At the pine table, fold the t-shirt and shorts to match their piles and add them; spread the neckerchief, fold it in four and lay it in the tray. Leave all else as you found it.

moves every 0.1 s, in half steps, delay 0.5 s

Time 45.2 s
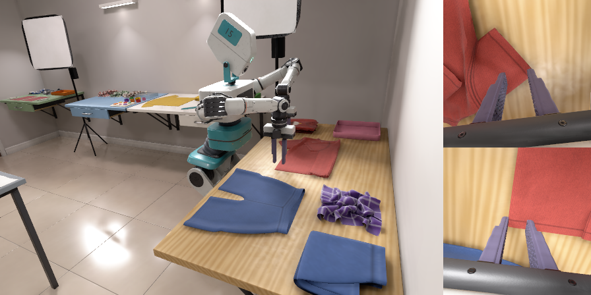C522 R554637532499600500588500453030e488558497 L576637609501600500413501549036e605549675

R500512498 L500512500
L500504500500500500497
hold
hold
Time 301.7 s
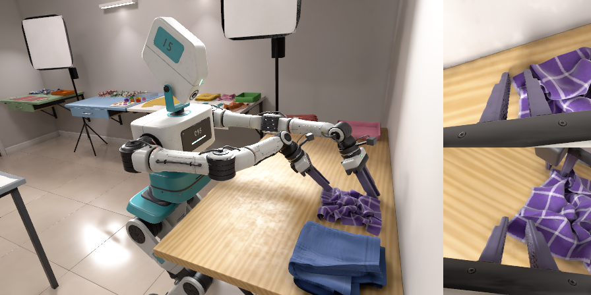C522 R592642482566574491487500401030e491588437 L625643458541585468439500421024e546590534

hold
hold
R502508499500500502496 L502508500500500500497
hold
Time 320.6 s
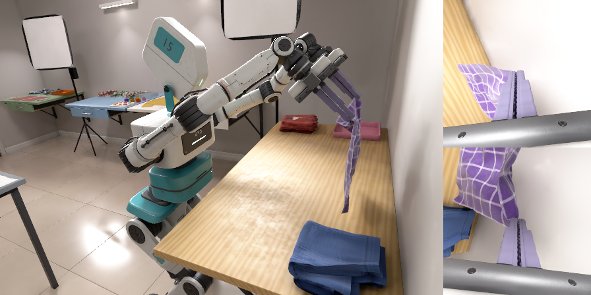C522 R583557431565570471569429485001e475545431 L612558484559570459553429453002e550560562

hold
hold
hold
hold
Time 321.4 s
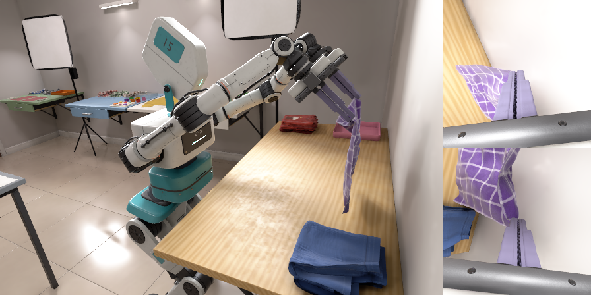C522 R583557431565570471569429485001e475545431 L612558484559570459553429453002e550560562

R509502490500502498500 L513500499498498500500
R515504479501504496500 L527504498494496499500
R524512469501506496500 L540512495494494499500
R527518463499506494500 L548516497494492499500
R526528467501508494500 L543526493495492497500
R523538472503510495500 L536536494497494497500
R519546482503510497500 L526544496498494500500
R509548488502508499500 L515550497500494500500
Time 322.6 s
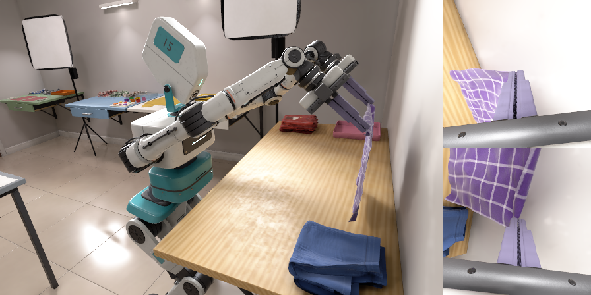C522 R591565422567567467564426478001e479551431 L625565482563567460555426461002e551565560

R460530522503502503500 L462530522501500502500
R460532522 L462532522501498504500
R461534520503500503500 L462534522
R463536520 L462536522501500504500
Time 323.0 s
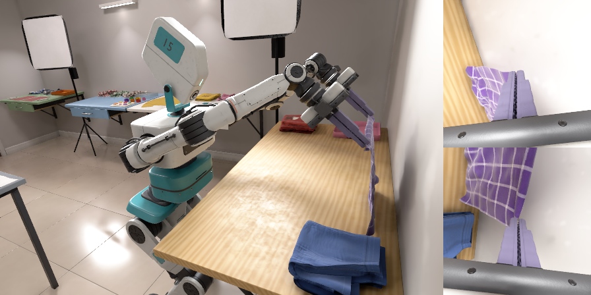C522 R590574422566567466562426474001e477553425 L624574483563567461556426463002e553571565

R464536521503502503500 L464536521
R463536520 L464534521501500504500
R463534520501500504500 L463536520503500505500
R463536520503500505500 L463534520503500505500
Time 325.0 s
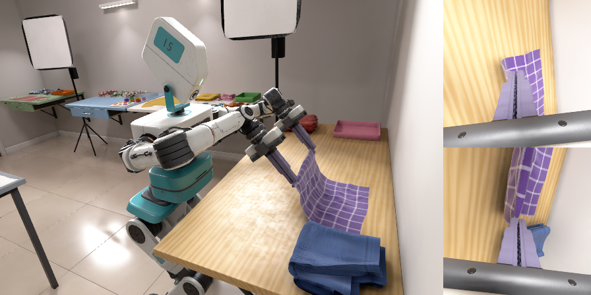C522 R547613446556578471570437466001e464561406 L581614508554577467566437460002e548591599

R460534522504500509500 L462534522506500508500
R460534522504502509500 L462536522506500508500
R460534522506502510500 L460534522506500510500
R460534522506500510500e504508501 L460534524506500510500
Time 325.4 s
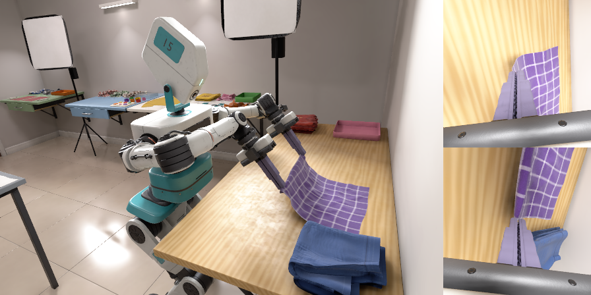C522 R538621451552581473572442463001e464563405 L573621512550581469569441458002e546593604

R460534522506500510500e505506503 L460534524506500510500
R462534522504500511500 L462534522506500510500
R464532521504500509500 L467532519504500509500
R469526518504500509500 L469528518504500509500
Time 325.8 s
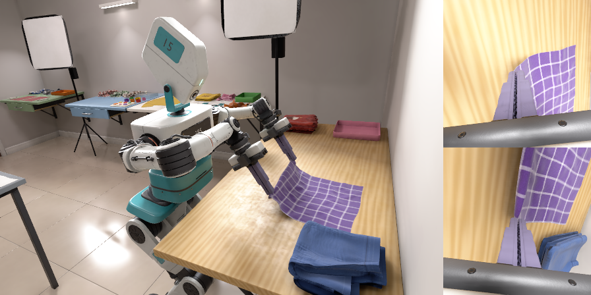C522 R529629456546585476576448461001e465566405 L564629517545585473573447456002e544595607

R476520513504500507500 L476520513504500507500
R484514509503500505500 L484512509503500505500
R491506504 L491506504
R498502501
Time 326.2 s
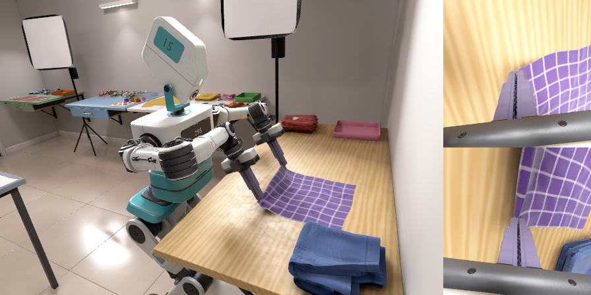C522 R521636461540589479579455459001e467568406 L555637522539589476576454454002e542596610

hold
hold
hold
R500500500500500500532 L500500500500500500532
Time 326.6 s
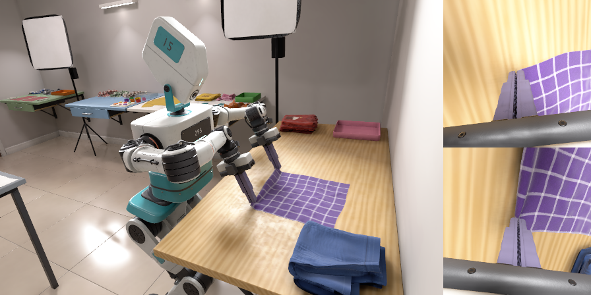C522 R516640464536591481581459458001e467570406 L551640525535591478578459453002e541596611

hold
hold
hold
hold
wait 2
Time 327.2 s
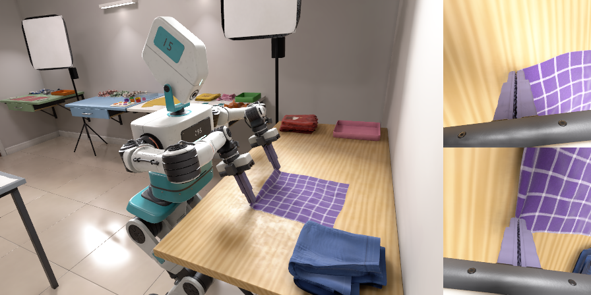C522 R516640464536591481581459458001e468570406 L551641525535591478578459453002e541596611

hold
R500484500500500502500 L500486502
R498468501501500502500 L498470501501500502503
R498456501503500505503 L498456500503500505500
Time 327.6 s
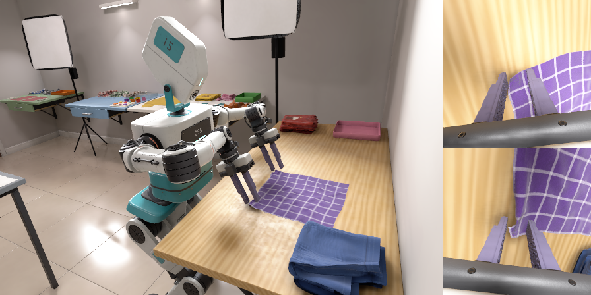C522 R516640464536591481581459458033e468570406 L551641525535591478578459453034e541596611

R500450498504500507504 L502448499504500507500
R514452491506502510500 L514452491506500510500
R528462486506502512504 L527462480507500512504e525478454
R539474480507502514500 L537472472509500512500e525470454
R542480479507502514500 L542480471507500512500e521466462
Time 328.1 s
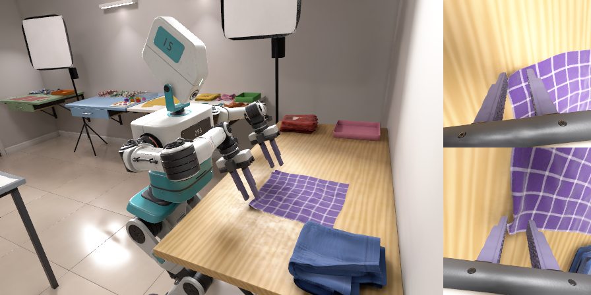C522 R515636464535592482582461458033e467568406 L550636525534592479578460452034e542595610

R544486477507504512500e505504503 L544486469507500512500e517470461
R544490477507504512500 L544490469507500512500e514470456
R544498477507502512500 L544498469507500512500e514474458
R542508477507504514500 L544506469507500512500e510474455
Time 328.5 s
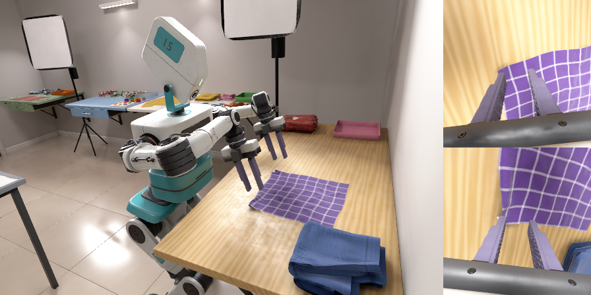C522 R520626462527595486584469455038e465564405 L554626522526595484581469451038e546591603

R542516477507504514500 L542514469509502514500e511484451
R539520480509504514500 L542518471507502514500e512500447
R535520483507504512500 L535522473506500510500e509502453
R526526485504504509500 L529528480506500508500
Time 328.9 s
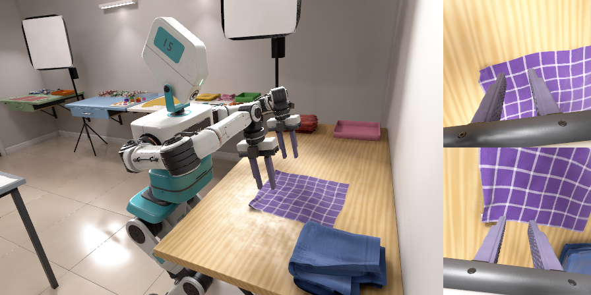C522 R531623456515599492586483451038e468565408 L565624514515599491584483449038e551583591

R519522488503502507500 L522520485504500507500
R514512493501500502500 L514512491
R507506496502500500500 L507508496502500500500
hold
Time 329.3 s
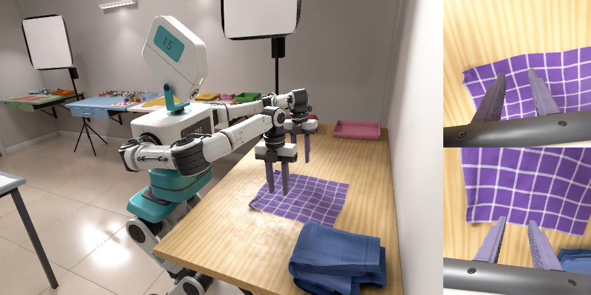C522 R539627452503600498585496448038e474569412 L574628508504600497585495447038e554581579

L500500500
L500500500498500500500
L500500500
R500502500
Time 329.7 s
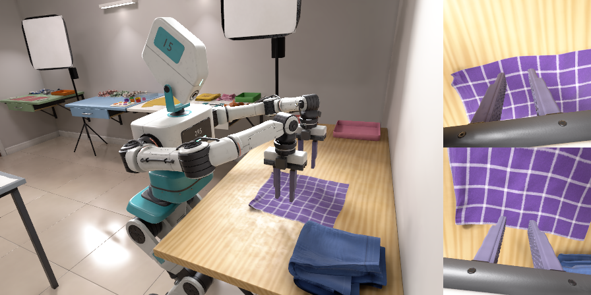C522 R542631450500600500585500447038e477572414 L577631505500600500585500447038e554582574

R500508500 L500506500
R498514500 L500516498
R499522498 L502524500
R500528498 L502528500
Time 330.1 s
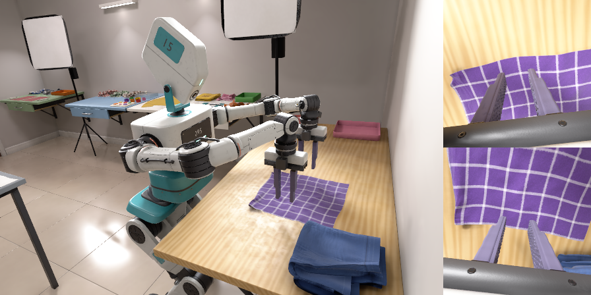C522 R542631450500600501585500447038e477572414 L577631505500600500585500447038e554582574

R500532498 L502530500
R501530496 L502530500
R501528496 L502528500
R500524498 L500524500
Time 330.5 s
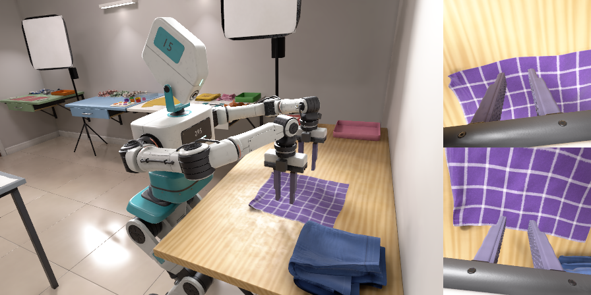C522 R542633450500600500585500447038e476573414 L577633505500600500585500447038e554583574

R500518500 L500518500
R500512498 L502512500
hold
hold
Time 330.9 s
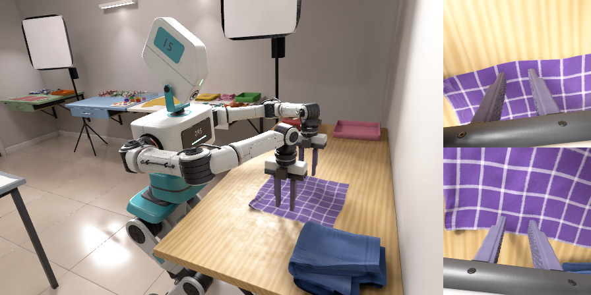C522 R542640449500600500585500447038e476577413 L578641505500600500585500447038e554586575

hold
R500500500 L500500500
R500504500 L500502500
R500506500 L498504500
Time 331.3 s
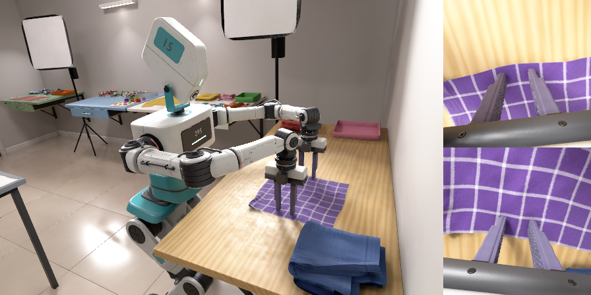C522 R542643449500600501585500447038e476578413 L578643505500600500585500447038e554588576

R500506500
R500506500 L500502500
R500506500
R500508500 L502504500
hold
R498508500500500502495 L500504500500500500495
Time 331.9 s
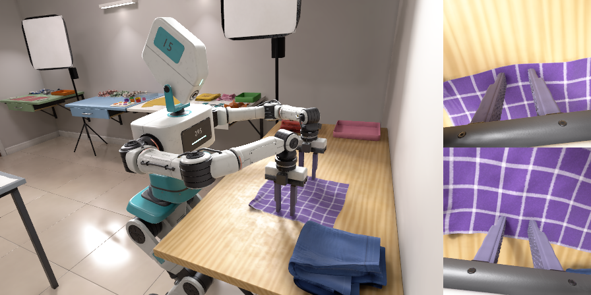C522 R543644449500600500585500447038e476579413 L578644505500600500585500447038e554588576

hold
L502504500
hold
hold
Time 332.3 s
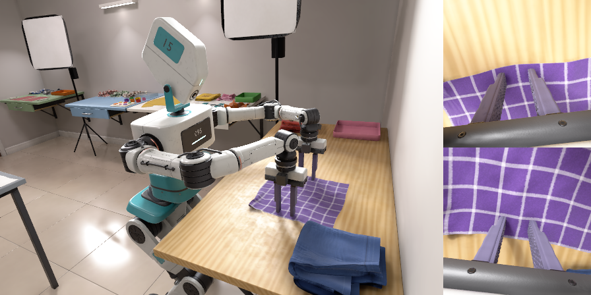C522 R543644449500600500585500447038e476579413 L578644505500600500585500447038e554588576

hold
L500506500
hold
R498506500
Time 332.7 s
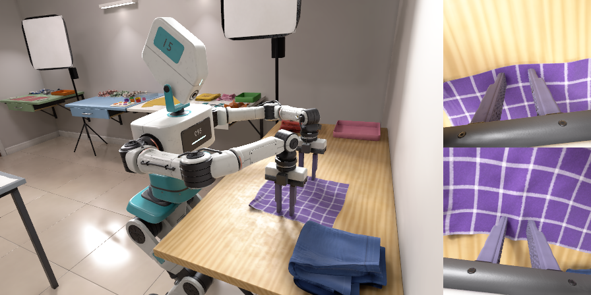C522 R542644449500600500585500447033e477579413 L578644505500600500585500447034e554588576

L500504500
R498508500
hold
hold
L500506500
hold
hold
hold
L500504500
hold
hold
L500506500
hold
hold
L500504500
hold
hold
L500506500
hold
hold
hold
L500504500
hold
hold
L500506500
hold
hold
hold
L500504500
hold
hold
L500506500
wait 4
L500504500
hold
hold
L500506500
hold
R498508500500500500493 L500506500500500500493
hold
R499508498 L502504500
L502506500
hold
hold
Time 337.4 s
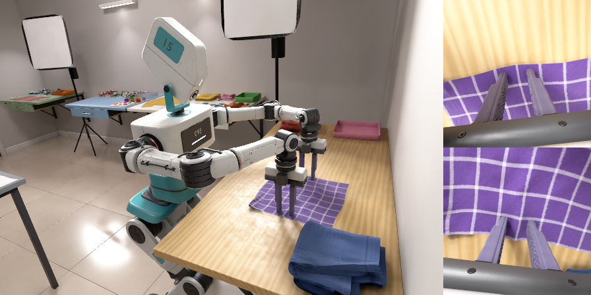C522 R542644449500600500585500447033e476579413 L578644505500600500585500447033e554588576

R500508500500500502494 L502506500500500500493
R499508498
R499508498500500500497
hold
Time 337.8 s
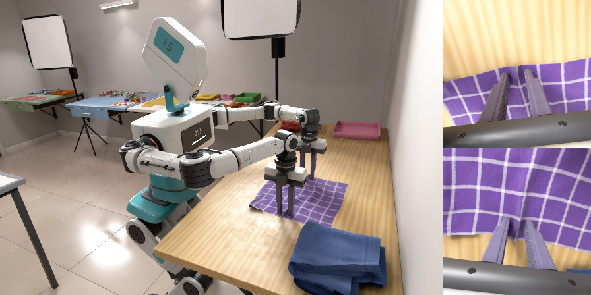C522 R542644449500600500585500447026e476579412 L578644505500600500585500447027e554588576

R500508500500500500496 L501506502500500500494
R499510498
R499508498500500500497
hold
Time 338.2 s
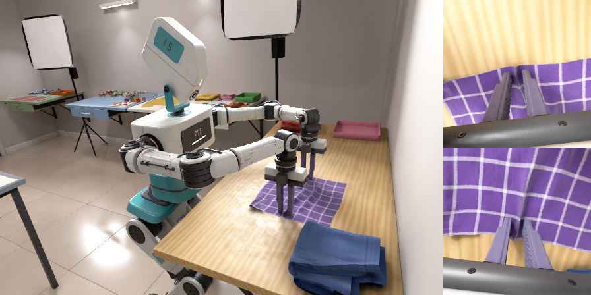C522 R542644448500600500585500447018e476579413 L578644505500600500585500447020e554588576

hold
R500508500500500502500
hold
hold
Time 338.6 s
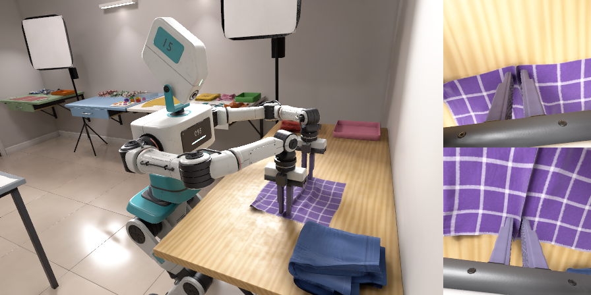C522 R542644448500600500585500447012e476579412 L578644506500600499585500447014e554588576

hold
hold
L502508500
hold
L501506502502500500497
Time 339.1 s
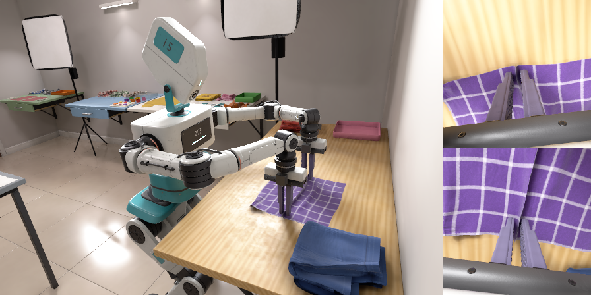C522 R542644448500600500585500447012e476579412 L578644506500600499585500447014e554588576

L501506502500500500493
R500510500 L502506500500500500493
hold
R500508498500500500497 L502508500500500500504
R499508498500500500505
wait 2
R500508500500500502490 L502506500
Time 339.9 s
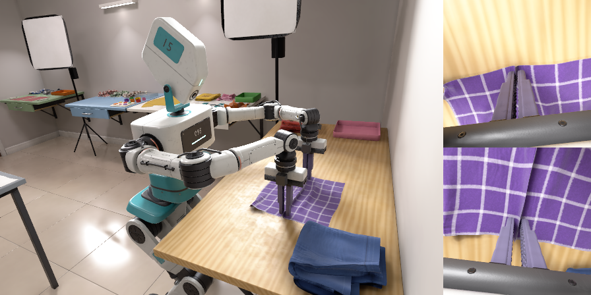C522 R542644448500600500585500447012e476579412 L578644506500600500585500447004e554588576

hold
R500510500 L501506502500500500495
R499510498
R499508498
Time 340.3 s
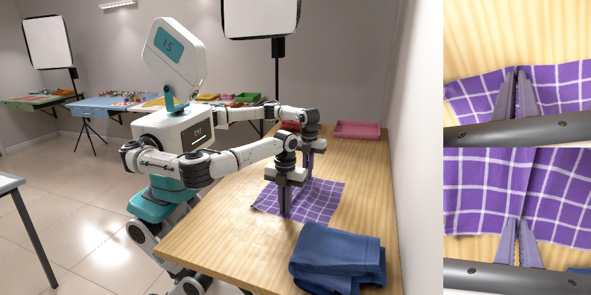C522 R542644448500600500585500447007e476579412 L578644506500600499585500447006e554588576

hold
hold
hold
R498510500 L501508502
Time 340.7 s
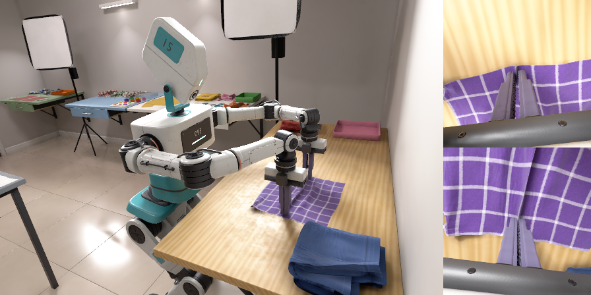C522 R542644448500600500585500447002e476579412 L578644506500600499585499447007e554588576

hold
L501508502502500500500
hold
hold
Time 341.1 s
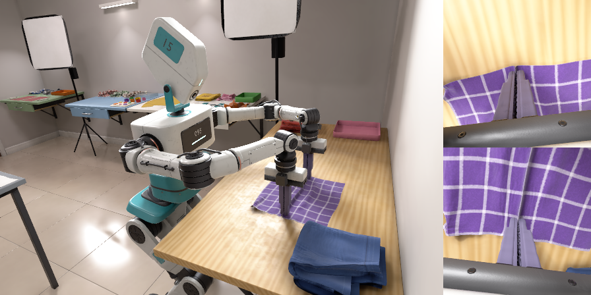C522 R542644448500600500585500447002e476579412 L579644506500600499585499447002e554588576

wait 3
R499494498 L502492500
R500478498500500500500 L502476500
R502456500 L500456500499500498500
R500444500499500498500 L500444500
R502442500499500498500 L500440500499500498500
R504442499497500495500 L500440498499500496500
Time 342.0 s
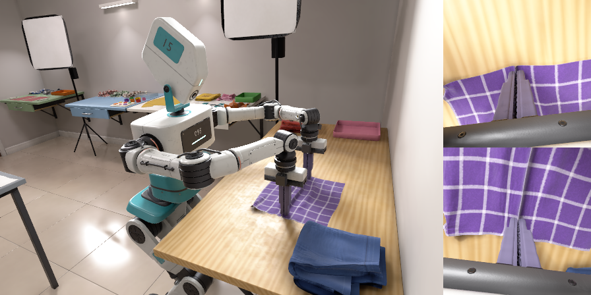C522 R542644448500600500585500447002e476578412 L579644506500600500585500447002e554588576

R507440497496500493500 L505440497497500493500e496456501
R509440496494498492500 L509440496496500493500e495456505
R516442493492498490500 L513440495493498488500e494464509
R521442490491500486500 L518444494491498486500e496476509
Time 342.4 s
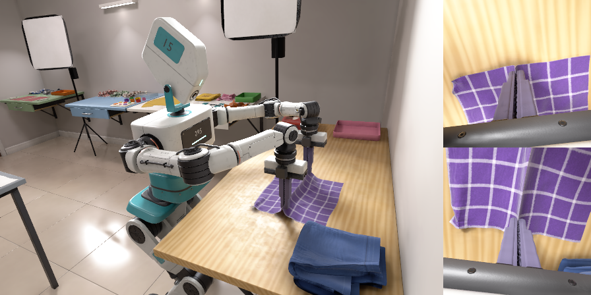C522 R542634448501600499585499447002e475573413 L579634506501600499585498447002e554583576

R525446487490498481500 L523446489488498483500e495482511
R533450483488498479500 L528450484487498478500
R543460475487498478500 L537460480487498476500
R552470471487498478500 L547470474487498478500
